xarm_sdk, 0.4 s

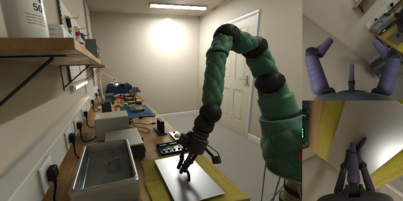R 465 -476 38, 25 -35 -90, -95 -27 -16, 16. L 468 10 467, 61 -79 -7, -77 -56 -29, 102. Camera 975 -297 428, -84 -50 -21, -51 86 -4
right.set_servo_cartesian([465.5, -476.1, 38.2, -170.2, -23.9, -78.0])
right.set_gripper_position(132)
left.set_servo_cartesian([468.1, 10.1, 466.7, -104.1, -72.7, -129.2])
left.set_gripper_position(850)

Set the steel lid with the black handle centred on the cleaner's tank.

right.set_servo_cartesian([465.8, -475.8, 55.3, -170.2, -23.9, -78.0])
right.set_gripper_position(0)
left.set_servo_cartesian([468.1, 10.1, 466.8, -103.8, -72.7, -129.4])
